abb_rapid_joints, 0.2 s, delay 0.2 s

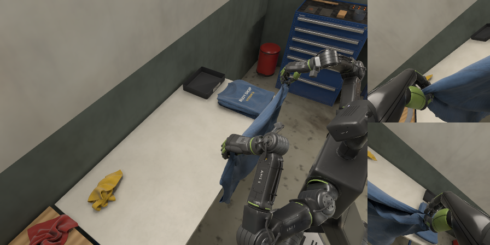R joints 144 67 -88 121 95 -96 54, 368 -267 494, 19 -2 -98, 98 -1 19, 0, tips 16 43 122, 21 58 125, 4 58 125, -13 54 122, -28 55 109. L joints 124 64 -65 120 91 -103 55, 373 260 495, 19 -1 -98, -98 0 -19, 0, tips 16 -43 122, 21 -59 125, 4 -58 124, -13 -54 122, -28 -57 109. Torso joints 435. Base. Camera 142 814 1294, 44 -53 -73, -80 -60 -6
T_ROB_R: MoveAbsJ [143.9,66.8,-88.1,120.9,95.4,-96.1,54.0], vmax, fine, tool0;
T_ROB_R: g_MoveTo 0.4;
T_ROB_R: Set_thumb [16.0,42.7,122.2];
T_ROB_R: Set_index [21.5,58.2,124.9];
T_ROB_R: Set_middle [3.9,58.0,125.0];
T_ROB_R: Set_ring [-12.6,53.7,121.6];
T_ROB_R: Set_little [-27.5,55.4,109.2];
T_ROB_L: MoveAbsJ [124.1,64.3,-65.2,120.4,91.0,-103.1,55.1], vmax, fine, tool0;
T_ROB_L: g_MoveTo 0.0;
T_ROB_L: Set_thumb [16.3,-43.3,122.0];
T_ROB_L: Set_index [21.1,-58.5,125.3];
T_ROB_L: Set_middle [4.0,-57.9,124.1];
T_ROB_L: Set_ring [-12.7,-54.3,121.9];
T_ROB_L: Set_little [-27.8,-56.6,109.1];
Set_torso [435.5];
Set_base [0.0,0.0,0.0];

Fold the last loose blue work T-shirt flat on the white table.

T_ROB_R: MoveAbsJ [138.4,69.3,-90.0,124.7,95.5,-94.6,55.7], vmax, fine, tool0;
T_ROB_R: g_MoveTo 0.0;
T_ROB_R: Set_thumb [16.3,50.7,119.2];
T_ROB_R: Set_index [20.9,51.8,122.7];
T_ROB_R: Set_middle [4.1,55.3,123.8];
T_ROB_R: Set_ring [-12.6,53.6,121.6];
T_ROB_R: Set_little [-27.4,55.9,109.2];
T_ROB_L: MoveAbsJ [118.3,66.7,-67.2,124.0,91.7,-101.4,56.6], vmax, fine, tool0;
T_ROB_L: Set_thumb [16.1,-50.0,119.5];
T_ROB_L: Set_index [20.7,-51.2,122.9];
T_ROB_L: Set_middle [4.1,-57.5,124.0];
T_ROB_L: Set_ring [-12.7,-54.2,122.0];
T_ROB_L: Set_little [-27.7,-57.1,109.1];
Set_base [0.1,0.2,0.0];
